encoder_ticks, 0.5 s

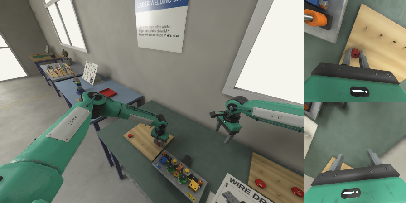R joints 103 40 -115 90 -80 73 -65, 647 -247 191, 0 -1 -100, 93 37 0, 78. L joints 88 22 -118 85 91 -61 50, 614 100 25, 0 -1 -100, 23 97 -1, 25. Torso joints 740. Base. Camera 143 23 691, 81 22 -55, 26 -96 0
3221,2499,737,3074,1137,2884,1314,78,3047,2295,702,3012,3081,1360,2613,25,740,0,0,2048

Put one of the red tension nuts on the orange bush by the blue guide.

3222,2499,736,3075,1137,2883,1314,78,3085,2303,703,3054,3097,1342,2669,16,740,0,0,2048
